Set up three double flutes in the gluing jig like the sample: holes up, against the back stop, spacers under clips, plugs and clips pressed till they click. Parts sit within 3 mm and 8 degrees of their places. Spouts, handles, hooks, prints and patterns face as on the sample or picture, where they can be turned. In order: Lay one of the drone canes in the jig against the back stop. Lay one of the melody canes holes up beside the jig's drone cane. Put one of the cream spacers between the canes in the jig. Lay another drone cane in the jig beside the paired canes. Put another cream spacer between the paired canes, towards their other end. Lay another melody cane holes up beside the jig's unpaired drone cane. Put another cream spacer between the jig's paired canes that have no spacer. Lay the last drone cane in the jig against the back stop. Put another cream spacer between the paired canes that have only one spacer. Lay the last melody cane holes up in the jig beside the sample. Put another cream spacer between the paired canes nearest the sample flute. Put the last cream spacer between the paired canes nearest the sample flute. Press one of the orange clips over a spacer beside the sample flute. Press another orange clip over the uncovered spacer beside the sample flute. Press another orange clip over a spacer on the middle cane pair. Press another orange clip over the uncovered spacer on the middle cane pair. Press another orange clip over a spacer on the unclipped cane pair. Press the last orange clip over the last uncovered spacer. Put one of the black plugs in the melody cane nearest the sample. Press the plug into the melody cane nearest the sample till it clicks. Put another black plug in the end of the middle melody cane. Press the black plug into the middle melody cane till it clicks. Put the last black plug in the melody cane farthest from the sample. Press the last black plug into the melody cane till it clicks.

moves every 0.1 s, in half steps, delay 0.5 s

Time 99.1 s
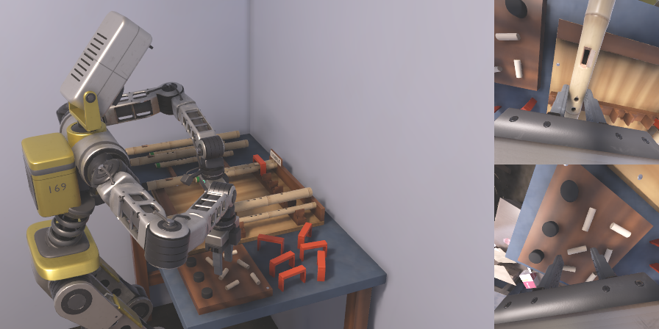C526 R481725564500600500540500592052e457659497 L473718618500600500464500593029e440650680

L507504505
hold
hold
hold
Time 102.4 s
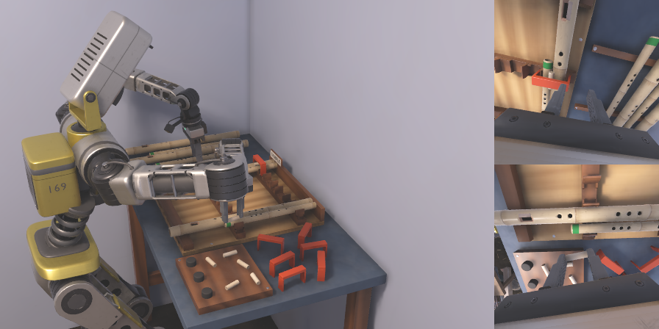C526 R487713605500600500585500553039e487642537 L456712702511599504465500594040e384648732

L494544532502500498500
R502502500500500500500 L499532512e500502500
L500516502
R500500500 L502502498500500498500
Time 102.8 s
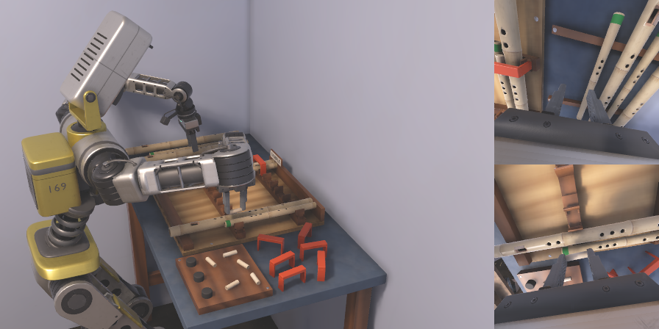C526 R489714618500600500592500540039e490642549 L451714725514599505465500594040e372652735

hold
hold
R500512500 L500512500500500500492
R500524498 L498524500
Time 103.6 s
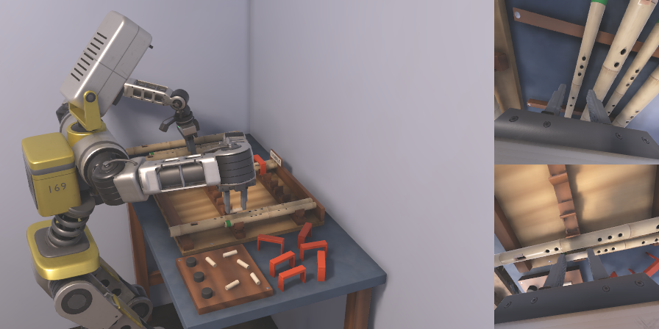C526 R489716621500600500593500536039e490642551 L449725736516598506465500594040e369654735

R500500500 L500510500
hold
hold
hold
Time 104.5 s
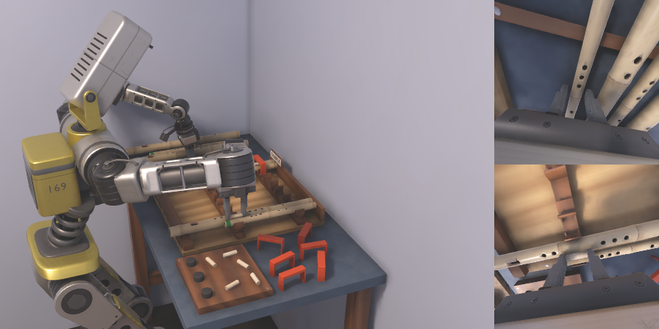C526 R489721621500600500593500536039e491645552 L448734736516598506465500594032e371657735

R500484500 L500500498500500500492
R498478486 L500492498
R497480459500498500500 L500478500
R493486435500494500500 L504456496
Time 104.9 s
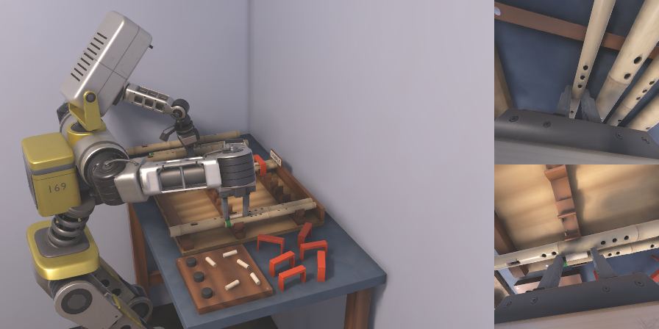C526 R489721621500600500593500536052e491645552 L448734736516598506465500594019e371657735

R491492418500494500500 L507436489
R490498410500494500500e470502410 L519428472
R490504408500494500500 L534434448
R492514415498494502500 L549452427e553472494
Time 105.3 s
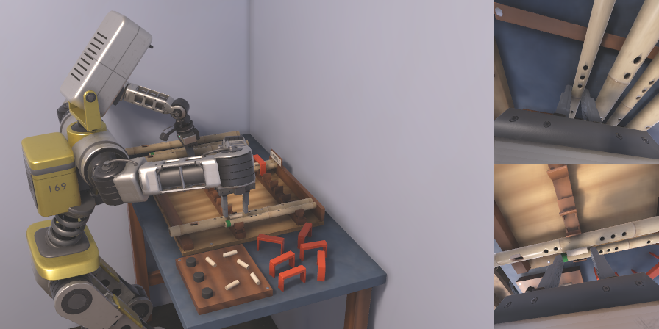C526 R489718620500600500593500536052e490644550 L448733736516598506465500594019e371657735

R494526427498494502500 L554470418
R496532449500494500500 L556484414
R497532473500496500500 L558494412
R499524490 L559500410
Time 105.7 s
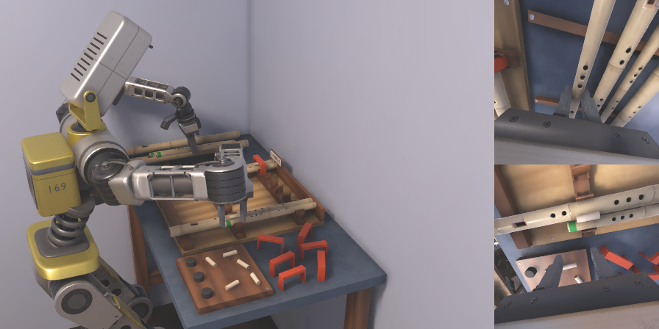C526 R487716601501600501592499540052e485644533 L451719731516598506465500594019e371654735

R500512498 L558500412e582490469
L558500412e581488463
L558500412
L558500412
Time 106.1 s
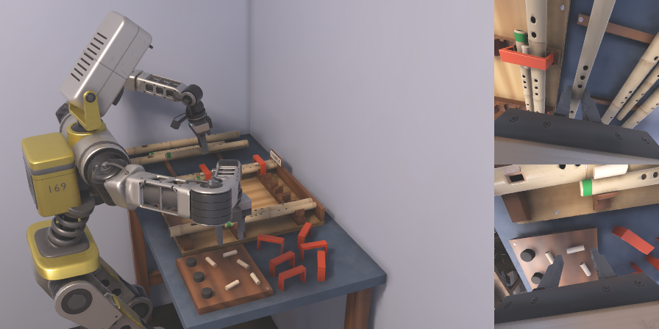C526 R486721587500600501590499544052e478648518 L463713713516599506465500594019e384649733

L558500412
L559500410
L559500410
L558500412
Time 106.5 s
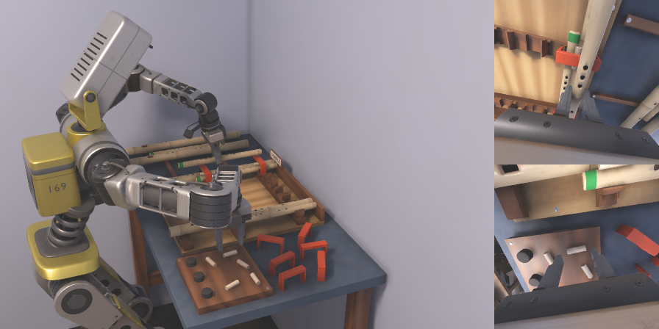C526 R485724587500600500590500544052e478650517 L475713694516599506465500594019e402647726

L558504412
L556510416
L551516421
L539522440
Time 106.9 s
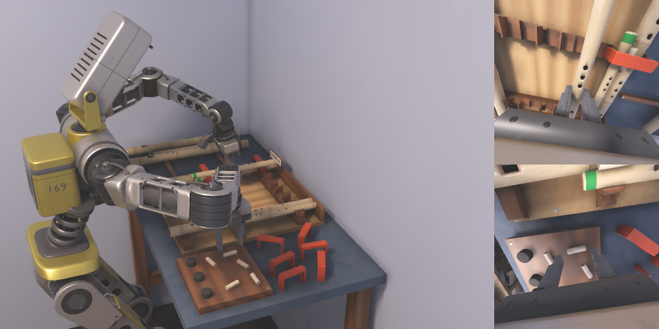C526 R485724587500600500590500544052e478650517 L488713675516599506465500594019e419647714

L524526465
L512524485
L505512494
hold
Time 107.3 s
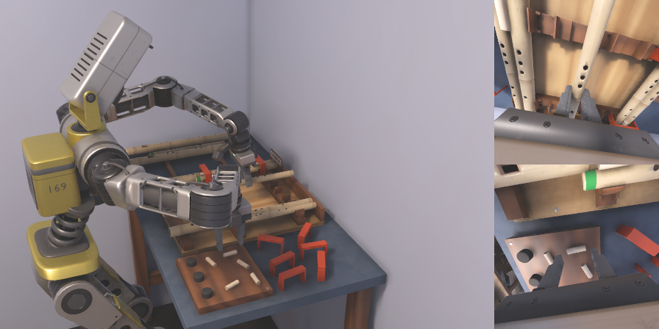C526 R485724587500600500590500544052e478650517 L500715656516599506465500594019e432650697

hold
hold
R500516500 L500514502
R500530500 L500530502
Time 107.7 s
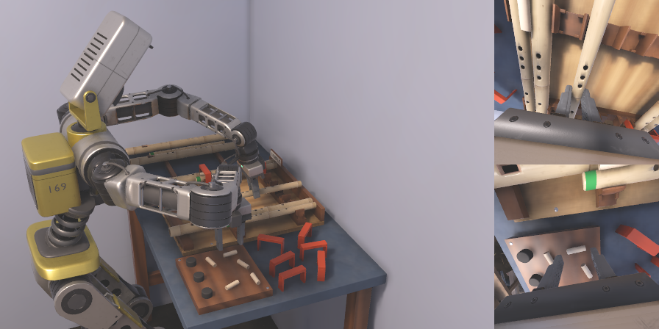C526 R485724587500600500590500544052e478650517 L505720649516598506465500594019e438654687

R500532500 L500534500
R500526500 L500524500
R500514500 L504512502
L508506503
hold
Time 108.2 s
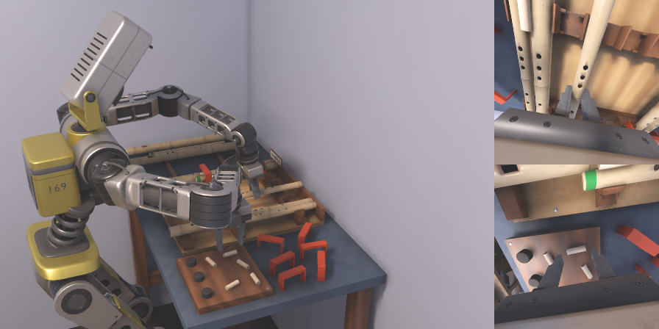C526 R485724587500600500590500544052e478650518 L505720649516598506465500594019e438655687

L502500500
R500500500
hold
R500500500500498500481 L502500500500500500523
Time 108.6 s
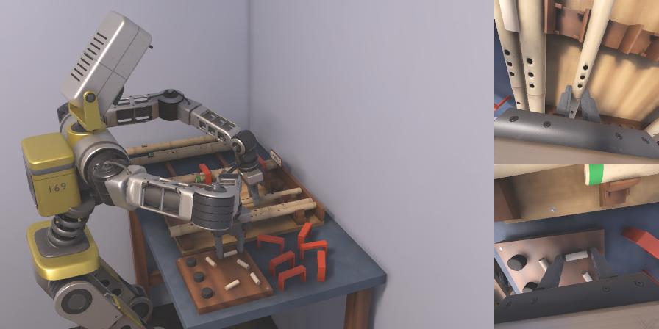C526 R485730587500600500590500544052e479652519 L505726649516598506465500594019e438658686

hold
hold
hold
R500500500500500500493 L500498500
R500500500500500500504 L500484500
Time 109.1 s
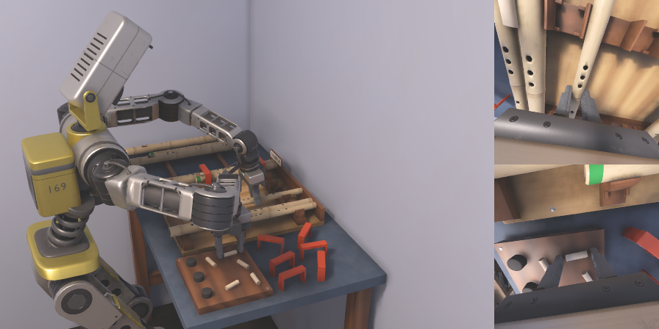C526 R485730587500600500590500544051e479652519 L505726650516599506465500594019e438658686

R500498500 L498468502
R500490500 L486450515500500502500
R500480500 L472442531e479454540
R504464504500502500500 L452452553498500504500e464460566
R509450509 L436470571497500506500e450474583
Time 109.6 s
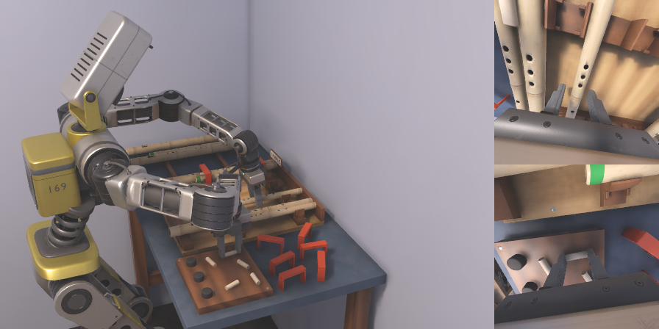C526 R485730587500600500589500545039e479652519 L506726650516599506465500594042e438658686

R523446525498502500500e510470519 L428486580e440484588
R536448538498504500500 L426494582500500504500e434488583
R548460552500504500500 L426500582497500506500e429490576
R556474559500504500500 L426502582497500506500e426496570
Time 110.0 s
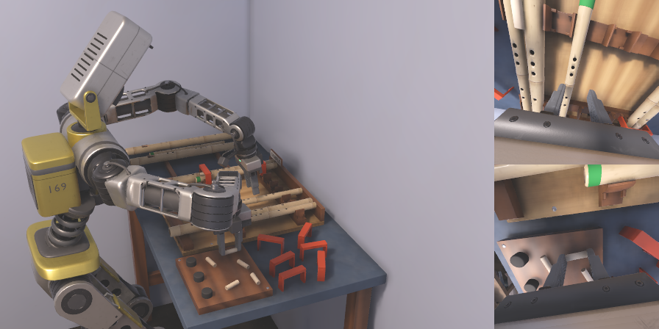C526 R485728587500600500589500545039e478651518 L503717653516599506465500594042e436651690

R557486561 L426500582499500506500
R559492561500502500500 L426502582
R559498561502502500500 L426502582500500504500
R559500561502504498500 L426500582497500506500
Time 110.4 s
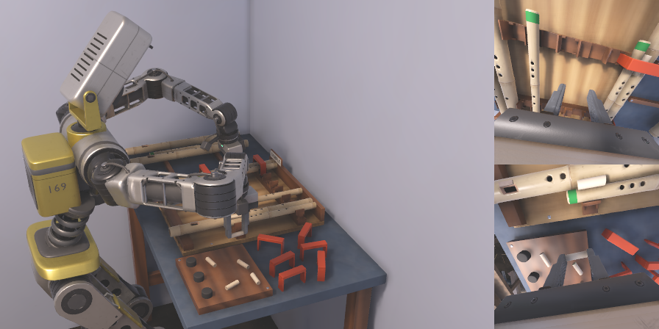C526 R491716593500600500590500543039e480646522 L486712671513599505465500594042e424647709

R559500561 L428500582
R559500561500502498500 L428500580500500504500
R559500561500502500500e509504578 L426500580500500504500e411506524
R559500561500504500500 L426500582499500506500e414504516
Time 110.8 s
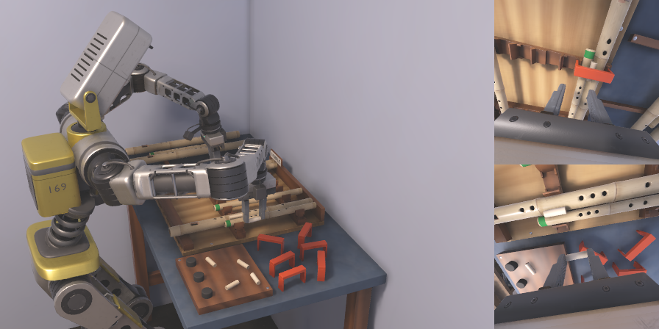C526 R504713606499600499591501541039e486643536 L471713689510599504465500594042e407647723

R561502561 L426502582
R560504559500502498500 L428502580500500504500
R552504552500502498500 L426506580499500506500
R545506545500502498500 L428510580
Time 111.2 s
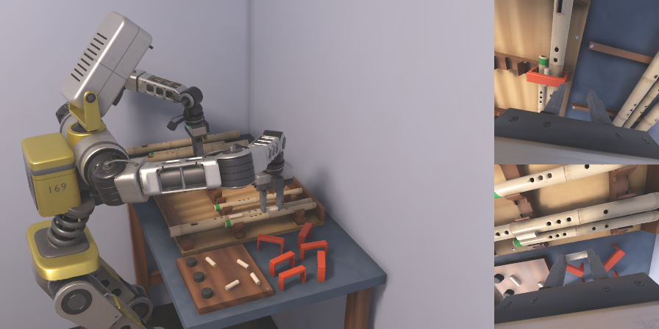C526 R517713619499600500592501539039e491645551 L455712707507600502465500594042e387649732

R535510532500502498500 L433522575497498506500
R522510521500502498500 L442534564
R511506509 L463538540500500504500
L484536518
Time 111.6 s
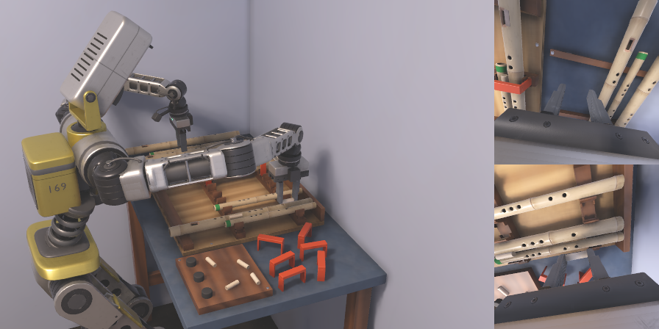C526 R530714632499600500593501537039e491648570 L439713724504600501465500594042e368651735

L495522506
hold
R500500498 L500500500
hold
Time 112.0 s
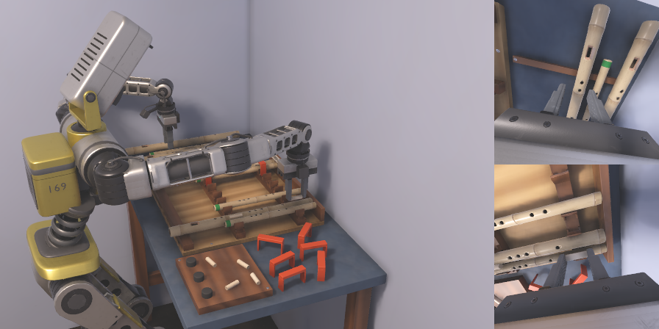C526 R535715638500600500593501536039e489653584 L427717738501600500464501593042e355655734

R500502500 L500502500
R500512500 L500514500
R500524500 L500526498
R500526500 L502536500
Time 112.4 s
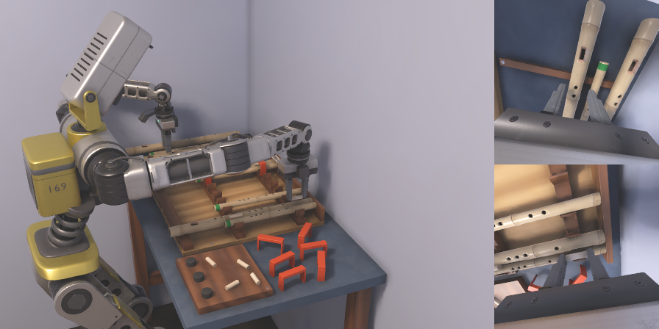C526 R536716638500600500593500536039e488653585 L425722740500600500465500594042e354656733

R500518500 L500538500
R500510500 L500532500
L500522500
L500512500
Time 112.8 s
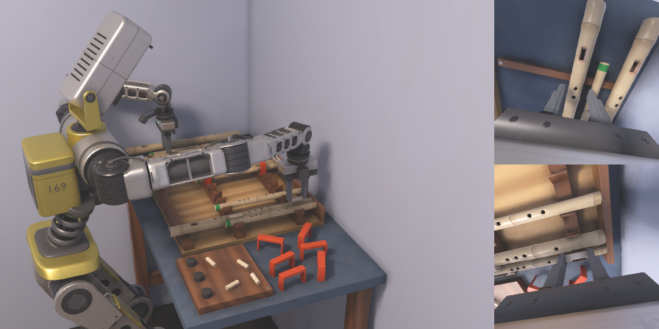C526 R536717638500600500593500536039e488654585 L425723741500600500465500593042e354656733

L500504500
hold
hold
hold
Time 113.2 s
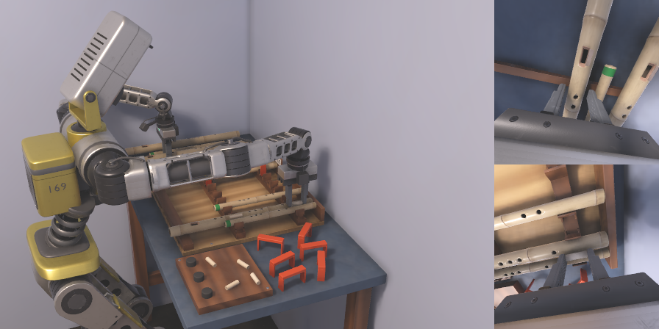C526 R536721638500600500593500536039e488656585 L425731740500600500464500593042e355658734

R500500500500502500510 L500500500500500502480
hold
L500500500500500500500
hold
R500498500
R500492500
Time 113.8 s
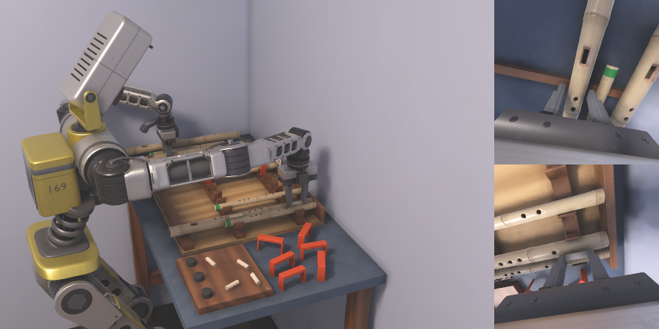C526 R536721638500600500593500536039e488656585 L425732740500600500465500593042e355658734

R500484498500498500500 L500498500500500500490
R492482485500496500500 L500484500
R481484470500494500500 L500466498
R471488454502492500500 L505442491e492484497
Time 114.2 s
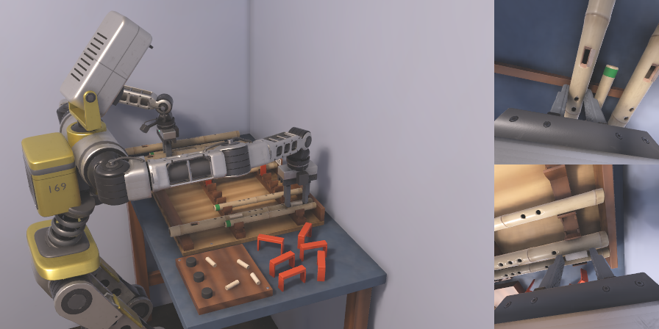C526 R536721638500600500594500535049e488656585 L425732740500600500465500593029e356658734

R462492443500490500500 L511424477e496478498
R459496435500490500500 L520426452
R457498433500490502500 L528440427
R457498435500490502500 L536460410
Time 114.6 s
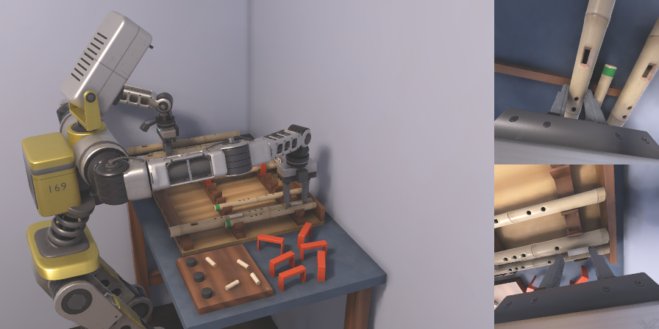C526 R535718637500600500593500537049e489654582 L425731741499600500465500593029e356658734

R457500435500490500500e492484425 L541478402
R457502435500490502500 L542490400
R457500435500490502500 L542496398
R457500435500490500500 L542500398
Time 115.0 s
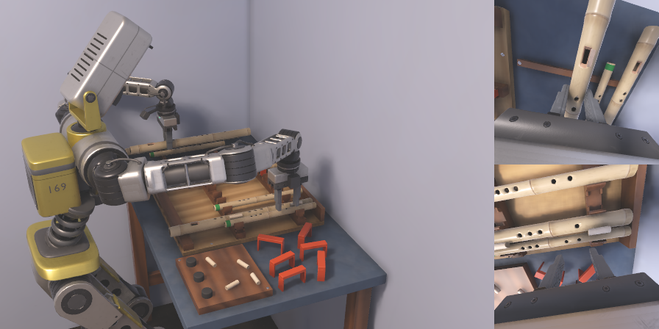C526 R527716624501600500590499543049e492649564 L428716733500600500464500593029e355654734

R457500433498490500500 L542500398e584482489
R457500433498490502500 L542500398e586476484
R457502435500488502500 L542498400
R459504435500488502500 L542498400
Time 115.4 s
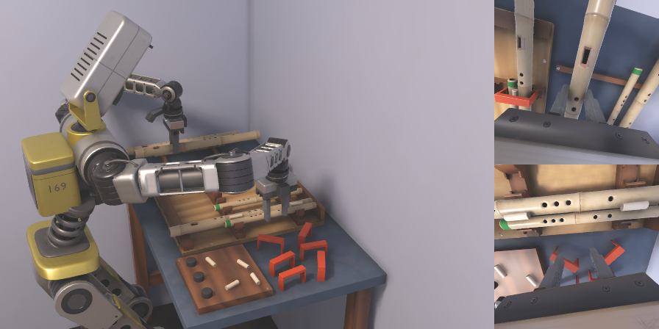C526 R517716610500600500587500550049e490646547 L436711712499600500464499593029e366651734

R459506435498490500500 L542500398
R459510435498490500500 L542500398
R461516439500488502500 L542500400e589490446
R467522450500490502500 L542502400e583490439
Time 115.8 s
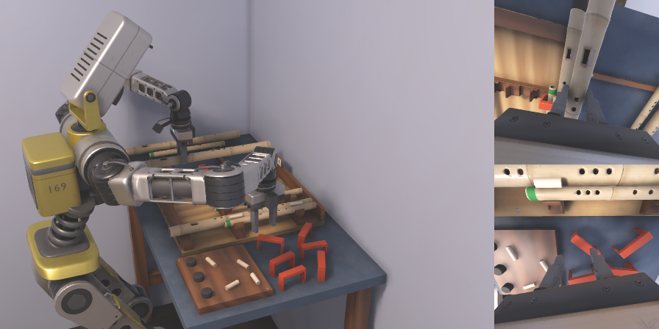C526 R509716597501600500583500556049e485646531 L444711693499600500464499593029e385647732

R476526461500492500500 L542506400e580496433
R487528476500492500500 L539512406498498498500
R493524491 L534518415
R496514498 L525524442500500498500
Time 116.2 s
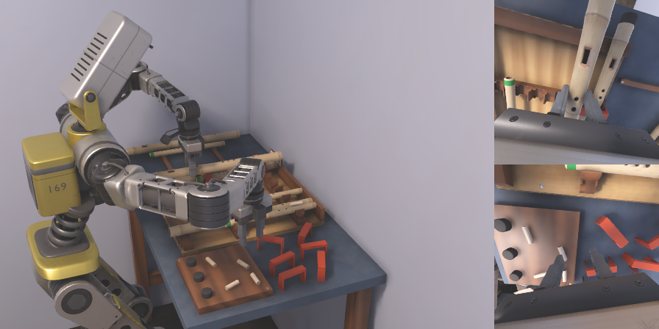C526 R499718582501600500577500563049e477649516 L454711668499600500464499593029e405645723

R500504500 L514526469
L505518491
hold
R500500500 L500500500
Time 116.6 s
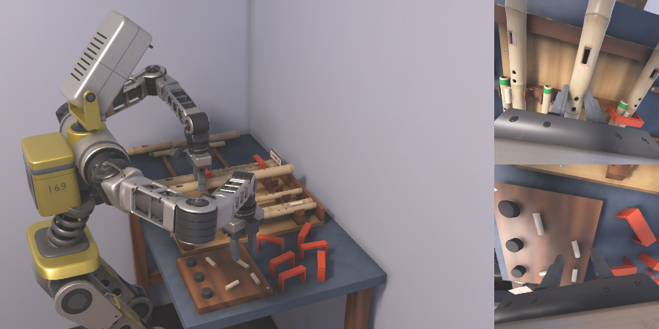C526 R495723575500600500573500568049e470653508 L462713647499600500464500593029e423644709

hold
R500500500500500500476 L500502500
L500512502
R500502500 L500524500
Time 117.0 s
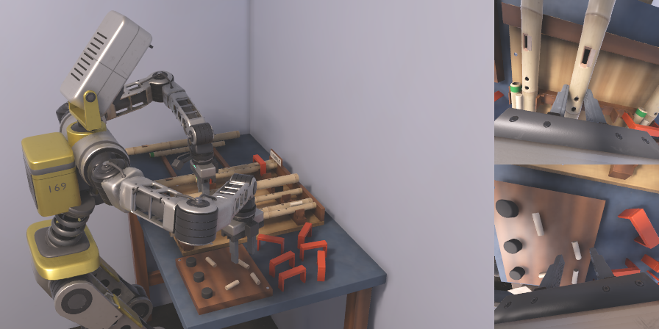C526 R494724575500600500573500568049e470653508 L465718641500600500464500593029e429647702

R500516500 L500534500
R500530500 L500536500
R500530500 L500532500
R500524500 L500522500
R500514500 L504510500
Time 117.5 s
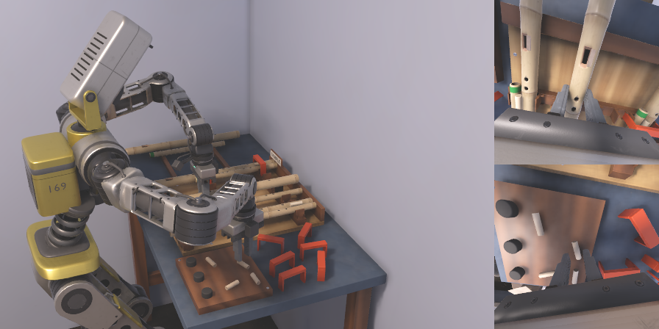C526 R494724575500600500573500568025e470653508 L465719641500600500464500593029e429648702

L508502503
L508500503
hold
L502500502500500498500
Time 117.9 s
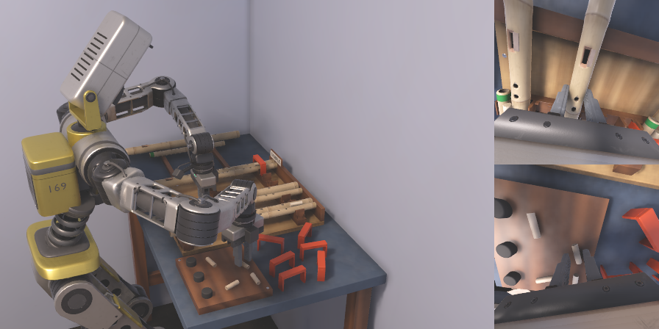C526 R494729574500600500573500568025e471654509 L465725641500600500464500593029e430652701

hold
hold
R500500500500500500483 L504500502500500500511
hold
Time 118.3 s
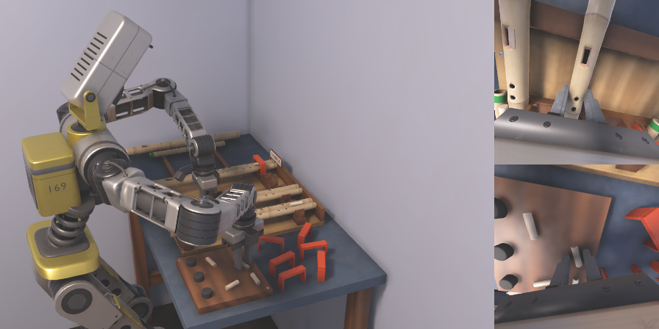C526 R494731574500600500573500568025e472655509 L465727641500600500464500593029e430653701

hold
L498500498
L498498498
R500500500500500500496 L500484500
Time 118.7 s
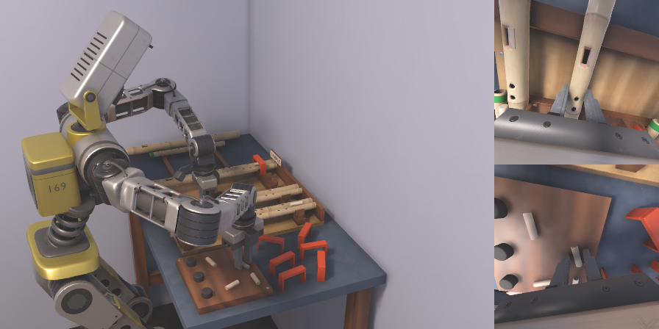C526 R494731574500600500573500568025e472655509 L465727641500600500464500593029e430653701

R500498500500500500504 L500468504
R500490500 L496448516500500498500
R500480500500498500500 L492436533502500496500
R500464504498488500500 L485448565502500496500e452462551
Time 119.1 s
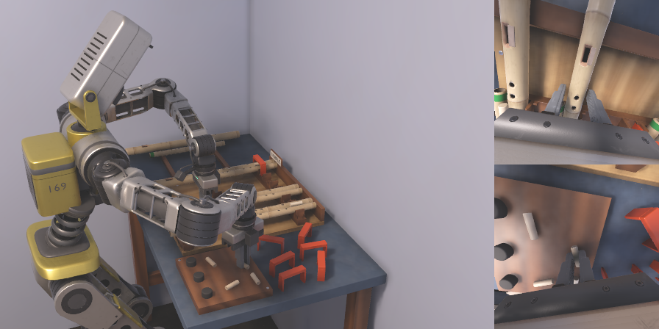C526 R495731574500600500573500568011e472655509 L466727641500600500464500593040e430653701

R497452512500478500500e500480502 L479468592502500496500
R492446531500468500500 L476484606
R490446549498460500500 L476492608500500496500
R487458565498458502500 L476498608
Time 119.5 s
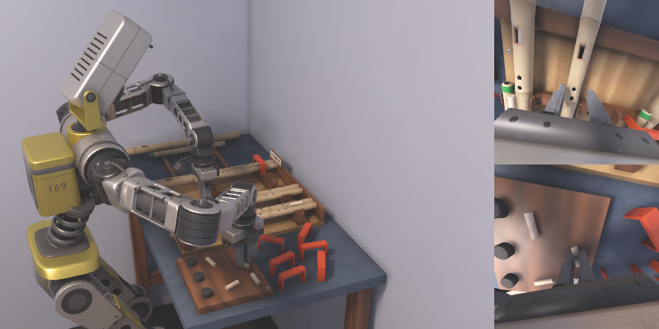C526 R495730574500600500573500568011e471655509 L465719644501600500464500593040e429649703

R485472575500460502500 L476500608502500496500
R485484581502462500500 L476500608e417500543
R483492583502464500500 L476500606502500498500
R483496583500466500500 L476500606502500496500
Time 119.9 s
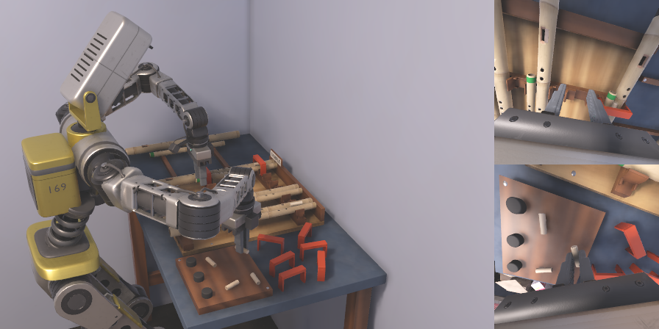C526 R494719579501600500559500581011e472651510 L461712663504600501464500593040e416644715

R483498583500468500500 L476502608502500496500
R483500583502468500500e525486583 L476500608502500496500
R483500583502468500500 L476500606502500496500
R483500583500466500500 L476500606
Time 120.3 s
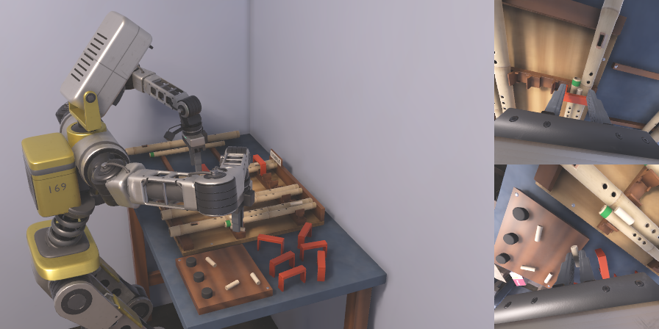C526 R491714593500600500536500593011e481645523 L456712684506600502464500593040e398645728

R483502583500466500500 L476500608502500498500
R485502583502468500500 L476500608502500496500
R485502581502468500500 L476502606502500496500e458508501
R484504573500470500500 L476508606502500496500e472502499
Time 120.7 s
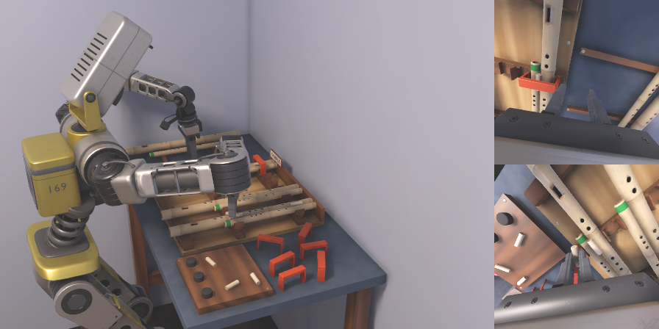C526 R487713613500600500509500600011e488642541 L451712710509600503464501593040e380648733

R487506561500474500500 L478516604502500496500
R491510541502480500500 L479530592502500496500
R495508526502486498500 L483544577502500496500
R497508512500492500500 L489548547502500496500
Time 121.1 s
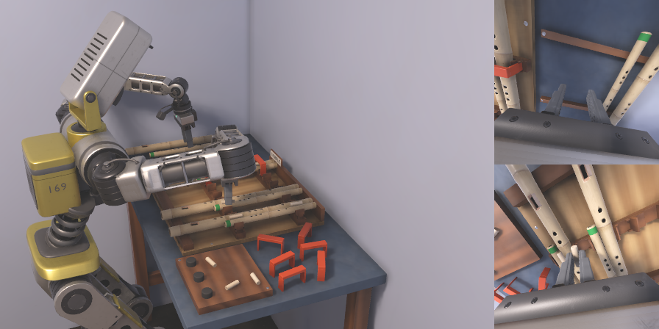C526 R483714631500600500484500599011e491642559 L445713733512599504464501593040e368652735

L496542520
L500524504502500498500
hold
hold
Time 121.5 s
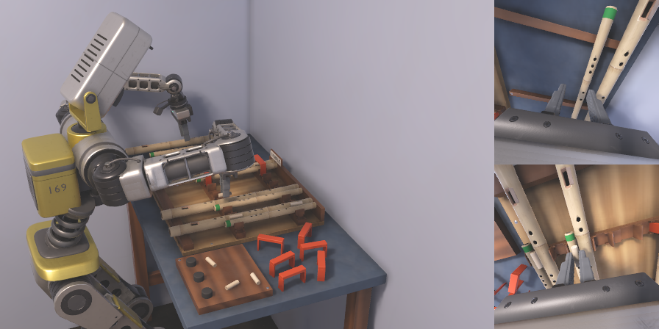C526 R481715642500600500468500595011e490644572 L441716752514599505464501593040e363653735

hold
R502512500500500498500e500496504 L500512500500500500492
R502524500 L500524500
R500526500 L500534500
